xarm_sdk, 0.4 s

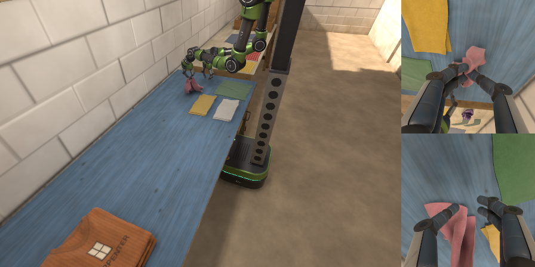R 459 -156 899, -2 -1 -100, -96 29 1, 32, tips 0 -25 146, 12 24 147, -12 24 147. L 538 47 979, -1 -21 -98, 100 3 -1, 0, tips 0 9 145, 12 -8 147, -12 -7 147. Base. Camera -128 1414 1725, 29 -69 -67, -93 -37 -2
right.set_servo_cartesian([458.5, -156.1, 898.6, 179.3, -0.8, -106.6])
right.set_gripper_position(218)
right.move_thumb(0.0, -25.0, 145.9)
right.move_index(11.5, 24.5, 147.0)
right.move_middle(-11.5, 24.5, 146.9)
left.set_servo_cartesian([537.7, 47.4, 979.4, -179.2, 12.1, 92.1])
left.set_gripper_position(0)
left.move_thumb(0.0, 8.8, 144.7)
left.move_index(11.5, -7.6, 146.6)
left.move_middle(-11.5, -7.0, 147.0)
base.move(0.0, 0.0, 0.0)

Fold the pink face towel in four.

right.set_servo_cartesian([448.1, -94.4, 883.3, 182.3, 0.4, -104.9])
right.set_gripper_position(217)
right.move_thumb(0.0, -25.0, 146.0)
right.move_index(11.5, 24.4, 147.1)
right.move_middle(-11.5, 24.4, 147.0)
left.set_servo_cartesian([542.5, 53.0, 974.1, -178.5, 22.0, 94.0])
left.move_thumb(0.0, -0.1, 141.0)
left.move_index(11.5, 1.2, 143.3)
left.move_middle(-11.5, 1.5, 143.4)
base.move(0.0, 0.1, 0.0)
